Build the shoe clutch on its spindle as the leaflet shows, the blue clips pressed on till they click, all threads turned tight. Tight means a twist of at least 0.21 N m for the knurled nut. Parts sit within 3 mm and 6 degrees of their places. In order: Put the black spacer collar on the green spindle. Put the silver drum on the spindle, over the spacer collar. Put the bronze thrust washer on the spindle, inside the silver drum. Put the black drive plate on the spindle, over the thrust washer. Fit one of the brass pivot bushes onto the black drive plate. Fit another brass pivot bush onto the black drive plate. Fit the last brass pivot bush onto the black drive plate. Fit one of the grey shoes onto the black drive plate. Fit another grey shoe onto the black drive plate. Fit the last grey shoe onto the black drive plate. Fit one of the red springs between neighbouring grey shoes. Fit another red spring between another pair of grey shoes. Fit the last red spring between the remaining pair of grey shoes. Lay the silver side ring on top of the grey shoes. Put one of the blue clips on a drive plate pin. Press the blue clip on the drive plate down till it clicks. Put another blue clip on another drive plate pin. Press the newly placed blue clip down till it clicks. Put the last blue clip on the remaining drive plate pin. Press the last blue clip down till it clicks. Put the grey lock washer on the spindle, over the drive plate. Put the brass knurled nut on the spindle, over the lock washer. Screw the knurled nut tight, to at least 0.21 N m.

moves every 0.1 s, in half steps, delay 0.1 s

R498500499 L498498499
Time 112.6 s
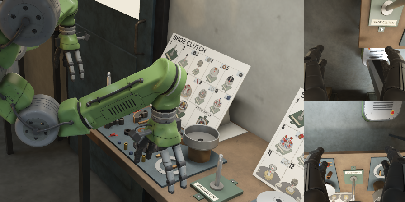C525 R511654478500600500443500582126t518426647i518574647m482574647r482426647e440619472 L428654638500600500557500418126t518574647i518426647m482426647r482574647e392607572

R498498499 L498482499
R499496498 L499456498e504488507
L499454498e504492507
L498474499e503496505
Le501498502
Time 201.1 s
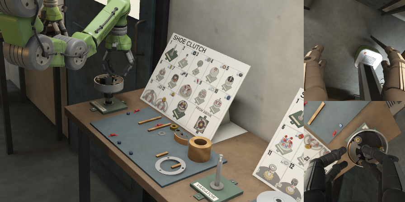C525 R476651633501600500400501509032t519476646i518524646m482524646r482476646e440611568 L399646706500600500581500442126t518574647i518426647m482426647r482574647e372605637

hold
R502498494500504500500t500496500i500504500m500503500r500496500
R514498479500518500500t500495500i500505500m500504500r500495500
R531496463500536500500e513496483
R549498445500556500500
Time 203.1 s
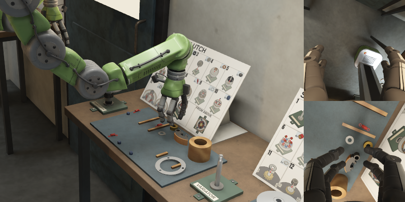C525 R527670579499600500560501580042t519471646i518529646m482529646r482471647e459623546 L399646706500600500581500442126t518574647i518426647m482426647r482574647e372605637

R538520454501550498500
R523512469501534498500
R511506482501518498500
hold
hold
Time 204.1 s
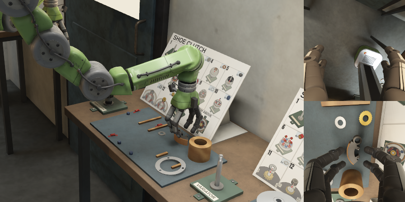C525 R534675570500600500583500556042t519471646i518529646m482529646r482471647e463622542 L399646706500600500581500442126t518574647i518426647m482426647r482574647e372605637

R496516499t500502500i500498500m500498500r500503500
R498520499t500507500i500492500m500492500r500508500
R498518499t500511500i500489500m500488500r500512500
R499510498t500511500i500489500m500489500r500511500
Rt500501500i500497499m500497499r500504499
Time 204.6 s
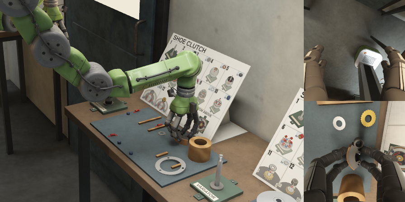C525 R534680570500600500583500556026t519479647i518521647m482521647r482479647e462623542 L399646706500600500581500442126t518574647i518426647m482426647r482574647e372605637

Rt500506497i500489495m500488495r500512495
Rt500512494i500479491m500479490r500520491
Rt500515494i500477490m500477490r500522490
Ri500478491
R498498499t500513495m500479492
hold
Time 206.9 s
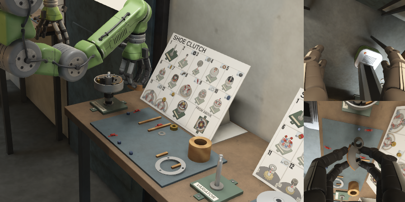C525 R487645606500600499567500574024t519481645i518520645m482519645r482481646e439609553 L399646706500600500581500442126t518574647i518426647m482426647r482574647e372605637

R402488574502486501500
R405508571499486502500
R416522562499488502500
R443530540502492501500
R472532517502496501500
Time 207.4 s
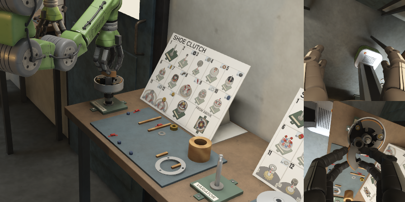C525 R464645625500600499558501582024t519481645i518520645m482519645r482481646e432611560 L399646706500600500581500442126t518574647i518426647m482426647r482574647e372605637

R493520502
R499506498
hold
hold
R503502497502496501500
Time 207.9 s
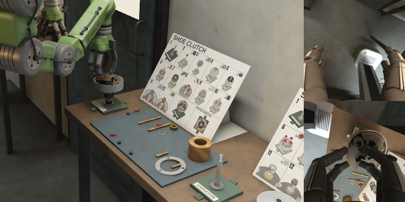C525 R462649626500600499557500582024t519481645i518520645m482519645r482481646e432613560 L399646706500600500581500442126t518574647i518426647m482426647r482574647e372605637

R505506497501492502500
R503512497501494502500
R501518496t499514494m501480492e499510498
R499522496502504499500e496508493
R497520495501506498500
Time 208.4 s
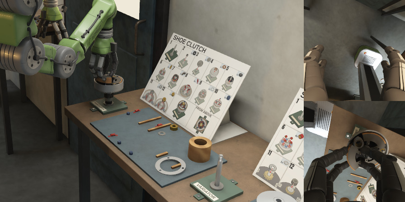C525 R463652626499600500554501584024t519481645i518520645m482519645r482481646e432615560 L399646706500600500581500442126t518574647i518426647m482426647r482574647e372605637

R495512495500506500500
hold
hold
hold
Rt500507498i500489497m500490497r500511497
Rt500501500i500499500m500499500r500501500
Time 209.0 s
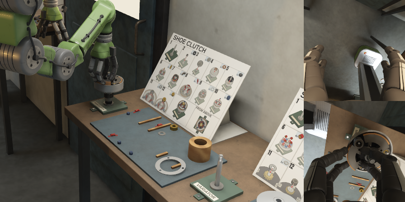C525 R462656626499600500557500582024t519481645i518520645m482519645r482481646e432616559 L399646706500600500581500442126t518574647i518426647m482426647r482574647e372605637

Rt500499500i500501500m500501500r500499500
Rt500499500i500501500m500501500r500499500
hold
Rt500499500m500501500r500498500
R501494498t500498500i500501500m500502500r500497500
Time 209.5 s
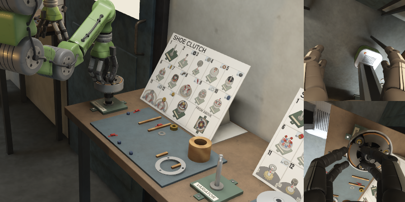C525 R462655626499600500557500582027t519479646i518522646m482521646r482479646e432616559 L399646706500600500581500442126t518574647i518426647m482426647r482574647e372605637

R501486498
R501478498
R499478496t500499500i500501500m500502500r500499500
R499484496t500499501i500502501
hold
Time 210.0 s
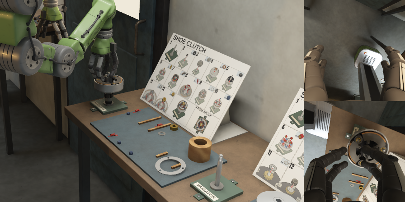C525 R462651626499600500557500582031t519477646i518523646m482523646r482477646e432614559 L399646706500600500581500442126t518574647i518426647m482426647r482574647e372605637

Rr500499500
R501498498
hold
R499492498
R499484498t500499500
R499482498
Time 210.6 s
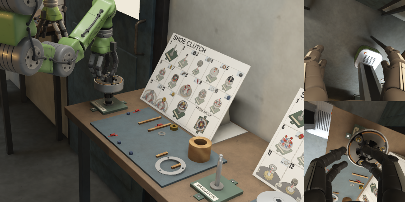C525 R462651626499600500557500582033t519476647i518525647m482524646r482476646e432613559 L399646706500600500581500442126t518574647i518426647m482426647r482574647e372605637

hold
hold
hold
Rt500498500i500502500m500503501r500497501
Rt500486504i500514503m500514504r500486504
R499498496t500472504i500532504m500532504r500468504
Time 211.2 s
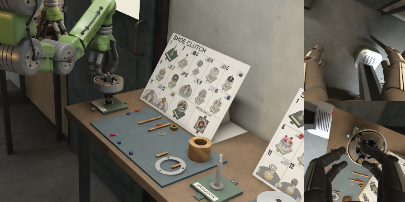C525 R462649626499600500557500582042t519471648i518528648m482529648r482471648e432612560 L399646706500600500581500442126t518574647i518426647m482426647r482574647e372605637

Rt500461500i500542500m500541500r500459500
Rt500466496i500535496m500535496r500465496
hold
hold
hold
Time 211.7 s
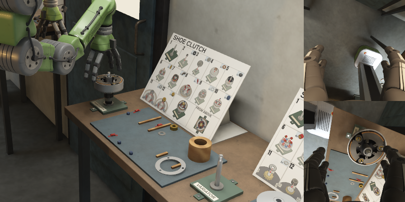C525 R462648626499600500557500582126t519427647i518572647m482572647r482427647e432612559 L399646706500600500581500442126t518574647i518426647m482426647r482574647e372605637

hold
hold
R505498474500506500500t500509500i500494500m500494500r500506500
R513498447500512500500t500513500i500489500m500488500r500511500
R521508417500520500500t500511500i500488500m500488500r500512500
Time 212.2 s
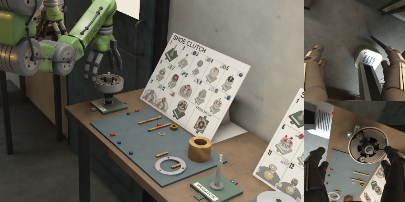C525 R464648621499600500560500580117t519435647i518567647m482567647r482433647e431612556 L399647706500600500581500442126t518574647i518426647m482426647r482574647e372605637

R526520399500526500500t500507500i500489500m500489500r500511500
R527540397500528500500t500505500i500489500m500489500r500511500
R525558403498528499500t500505500i500489500m500488500r500511500
R524568407498528499500t500505500i500489500m500489500r500511500
R523568409498528499500t500507500i500489497m500488496r500511497
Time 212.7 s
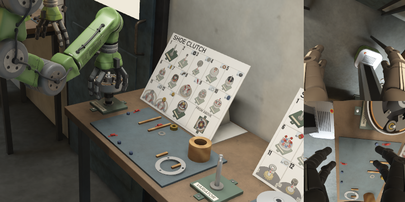C525 R470658598500600501576500565091t519444647i518551647m482551647r482448647e428620541 L399646706500600500581500442126t518574647i518426647m482426647r482574647e372605637

R523568409498528499500t500508499i500489492m500488491r500511492
R523566411498528499500t500508500i500487487m500487486r500512487
R522562415500526500500t500509496i500488487m500489488r500512487
R517554424500524500500t500509493i500489492m500490493r500511492
R514540444498518499500t500509489i500497496m500497497r500503496
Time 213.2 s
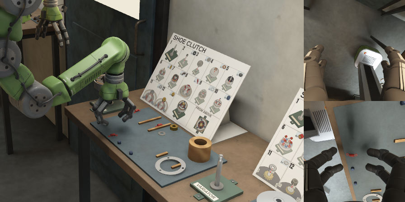C525 R476675576499600501590500544058t519458645i518531633m482531632r482469633e420632528 L399646706500600500581500442126t518574647i518426647m482426647r482574647e372605637

R508526463499512498500t500511488i500498499m500497499r500503499
R505512483t500510491i500498499r500503499
R500504494t500507497i500499500m500499500r500501500
Rt500498504i500494498m500494498r500505498
Rt500494503i500499500m500499500r500501500
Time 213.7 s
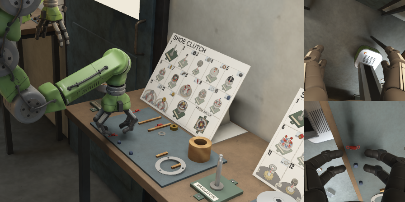C525 R478680569500600500593500537040t519472632i518527630m482527631r482473630e417634525 L399646706500600500581500442126t518574647i518426647m482426647r482574647e372605637

Rt500500497
Rt500504496
hold
Rt500503499
R499506498t500502500
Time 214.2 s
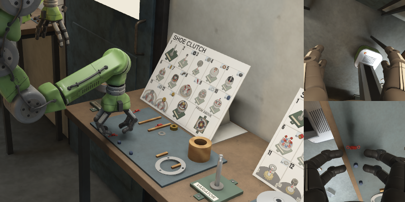C525 R478680569500600500593500537038t519472631i518526630m482526631r482474630e417634525 L399646706500600500581500442126t518574647i518426647m482426647r482574647e372605637

R497520497
R497526495499502502500
R497522497
R499516498500500500500
R499512498
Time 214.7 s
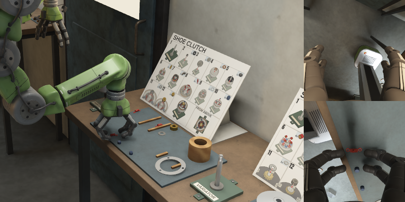C525 R477685569499600500593501537037t519474631i518526630m482526631r482474630e416635524 L399646706500600500581500442126t518574647i518426647m482426647r482574647e372605637

R499510498t500505500i500495500m500495500r500505500
R499508498
Ri500495500m500495500r500505500
R499502498t500503500i500496500m500496500r500504500
Rt500499499i500498499m500499499r500501499
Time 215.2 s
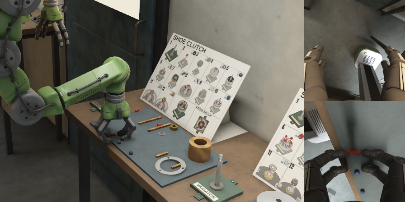C525 R477687569500600500593500537029t519478631i518522631m482520630r482480630e416635524 L399646706500600500581500442126t518574647i518426647m482426647r482574647e372605637

Rt500501498i500495498m500497498r500503498
Rm500497498r500503498
Rt500504499i500494498m500496499r500505499
Rm500496500
Ri500493499m500497500
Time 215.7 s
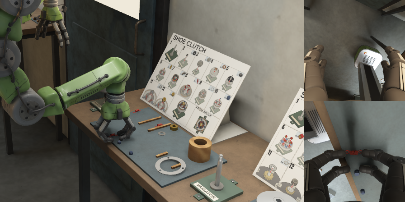C525 R477687569500600500593500537029t519477630i518522630m482516629r482484628e416635524 L399646706500600500581500442126t518574647i518426647m482426647r482574647e372605637

hold
Ri500493498
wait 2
R498494499
R498482501
R499466512t500503499i500494498m500501501r500499501
R497454526
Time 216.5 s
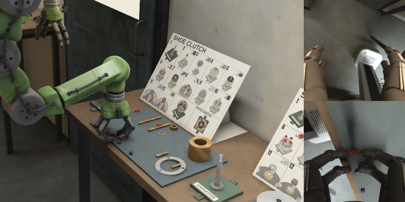C525 R477685569500600500593500537028t519477631i518521631m482514629r482486628e416635524 L399646706500600500581500442126t518574647i518426647m482426647r482574647e372605637

R495442555500498500500i500495498
R492436581m500502500r500499500
R491432593500498500500t500502499i500496499r500498500
R488434594500496500500i500497499m500502500
R488432594t500503498i500496498
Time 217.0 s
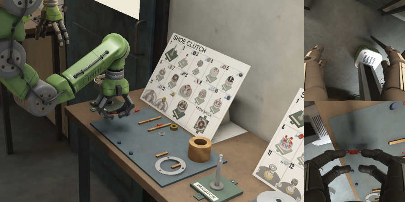C525 R476671585500600500593500538028t519477631i518521631m482516629r482484629e424631533 L399646706500600500581500442126t518574647i518426647m482426647r482574647e372605637

R488434594t500504498i500494497m500498499r500502499
R488438594502498501500
R488448596502496501500t500506498i500492497m500496499r500504499
R489466597
R490488589502498501500
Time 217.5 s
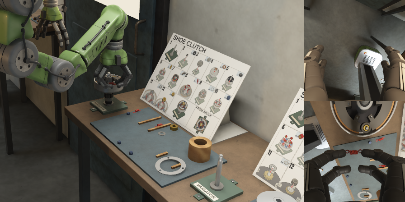C525 R473655611500600499592500540028t519477631i518521631m482515629r482486628e433620551 L399646706500600500581500442126t518574647i518426647m482426647r482574647e372605637

R492510558502498501500t500505498
R497524524t500504498i500493497m500502501r500498501
R499520502t500503499i500494498
Rm500503501r500497501
Ri500495498m500502501r500498501
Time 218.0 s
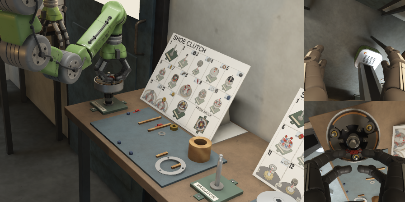C525 R471657625500600499591501541028t519477631i518521631m482514629r482486629e436620561 L399647706500600500581500442126t518574647i518426647m482426647r482574647e372605637

Rr500498501
R499500498501500498500i500496499m500501501
R501500498505498489500t499502499
R500500494510494478500
R498500491511494474500m500501500
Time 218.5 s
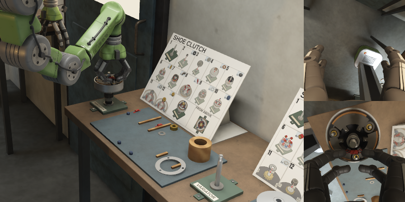C525 R471657625503600501591497542028t519477632i518521631m482516630r482484630e435622560 L399646706500600500581500442126t518574647i518426647m482426647r482574647e372605637

R498498491511496476500
R499502496506496485500
R501506498t500503499
R502506501i500495498m500499500r500501500
R501506498t500504498m500498499
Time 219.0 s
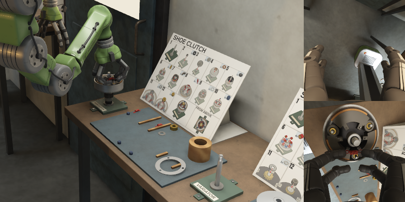C525 R472658624519598509587479545028t518477632i518521632m482517630r482484630e430627555 L399646706500600500581500442126t518574647i518426647m482426647r482574647e372605637

R499504496
R497502495499498502500
R499504496495498511500i500494497
R501506496490500520500i500493497
R502506499489500526500
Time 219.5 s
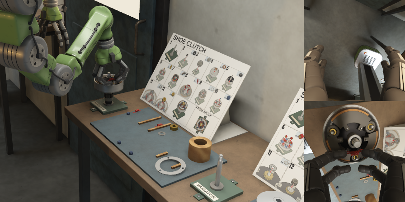C525 R472659624513599506588485546027t518479630i518522632m482515629r482485630e432626557 L399646706500600500581500442126t518574647i518426647m482426647r482574647e372605637

R502504499489500524500
R501502498494500515500
R499498498i500495498r500501500
Ri500496499
Ri500497499r500499500
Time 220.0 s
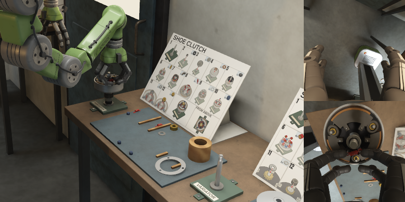C525 R472660624499600500589500546025t518479631i518520631m482515629r482485630e436622560 L399646706500600500581500442126t518574647i518426647m482426647r482574647e372605637

Rm500501500
Rm500501501
Rt500501499i500498499r500500501
Rt500499500i500499500m500499500r500501500
Ri500501500m500500499r500500499
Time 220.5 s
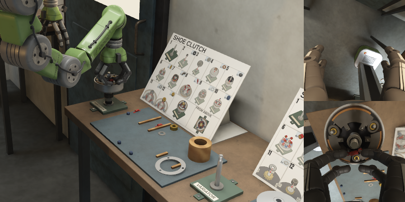C525 R472660624500600500589500546026t518479630i518520631m482516630r482484630e436622560 L399646706500600500581500442126t518574647i518426647m482426647r482574647e372605637

Rt500498500i500502500m500501499r500499499
Rt500497500i500503500m500503500r500497500
Rt500497500i500504500m500504500r500496500
Rt500496500i500505500m500508501r500491501
Rt500498500m500508501
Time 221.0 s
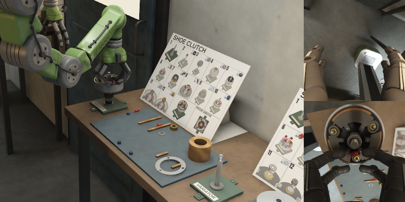C525 R471660624500600500589500546031t518476631i518523631m482518629r482482629e436622560 L399646706500600500581500442126t518574647i518426647m482426647r482574647e372605637

hold
Ri500501499
hold
hold
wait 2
R501498496500484500500
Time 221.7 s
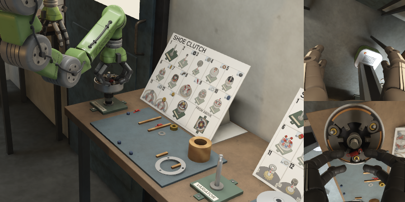C525 R471660624500600500589500546037t518474631i518526630m482526630r482475630e436622560 L399646706500600500581500442126t518574647i518426647m482426647r482574647e372605637

R505498497500470500500
R507498498500464500500
R504498499500464500500
R504498499500464500500
R504500499500468500500
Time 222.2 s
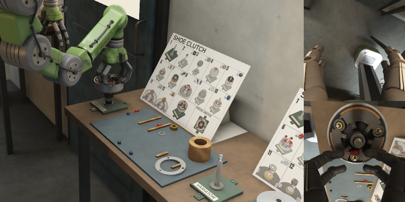C525 R473659624500600500571500571037t518474631i518526630m482526630r482475630e437621561 L399646706500600500581500442126t518574647i518426647m482426647r482574647e372605637

R502502499501480498500
hold
R499500498500500500500
hold
Rt501506500i500495500m500495500r500505500
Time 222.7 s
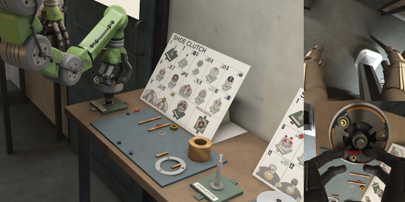C525 R473660624500600500564500577037t518474630i518526630m482526630r482475630e437621561 L399646706500600500581500442126t518574647i518426647m482426647r482574647e372605637

hold
Rt500505500
Rt500498500m500496500r500503500
Rt500499499i500497499m500498499r500502499
Rt500501499i500495498m500496498r500504498
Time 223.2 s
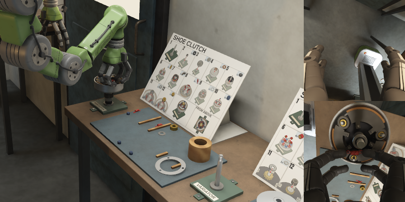C525 R473660624500600500564500576029t518478630i518523630m482520630r482480630e437621561 L399646706500600500581500442126t518574647i518426647m482426647r482574647e372605637

Rt500503499i500494498m500496498r500504498
Rt500504499i500494498r500504499
Rm500497500
Rt500504499i500493498r500502500
R499500496
R499498496
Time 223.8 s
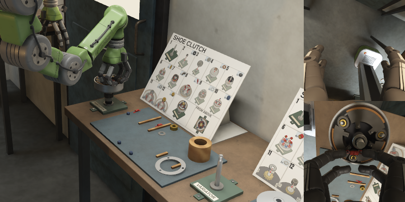C525 R473660625500600500564500576028t519478631i518522631m482515629r482485628e437621561 L399646706500600500581500442126t518574647i518426647m482426647r482574647e372605637

R499492496
R499488498
R499486498
R499490498503506497500e499494498
R497494497506518493500i500495498m500501500r500499500e493504490
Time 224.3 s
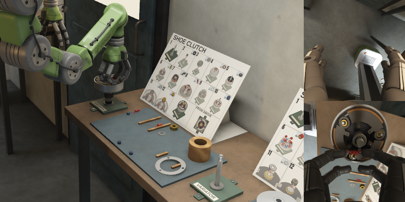C525 R473658624501600500566499575028t519478631i518521631m482514629r482486628e436620561 L399646706500600500581500442126t518574647i518426647m482426647r482574647e372605637

R495496496507526490500
R493496496510530488500r500499501
R493496496510532486500
R493498496510532488500
R495498496508530488500
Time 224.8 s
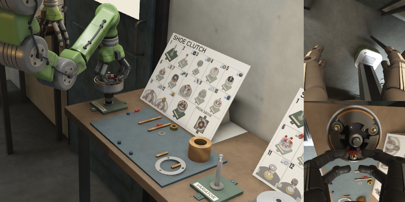C525 R472657624511599506581487557028t519478631i518521631m482515629r482484629e433623557 L399646706500600500581500442126t518574647i518426647m482426647r482574647e372605637

R494498498507528490500i500496498
R494498498507520491500t500503498m500501500
hold
hold
R499498496500500500500t500504498i500494498m500499500r500501499
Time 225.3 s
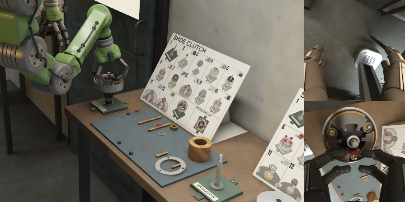C525 R471657624519598508588479542028t519478631i518521631m482516629r482485629e430627555 L399646706500600500581500442126t518574647i518426647m482426647r482574647e372605637

hold
R501500498
Rm500499500r500501500
hold
R499498498
R499498498499496502500
R499500498i500495498m500501500r500499500
R501504498
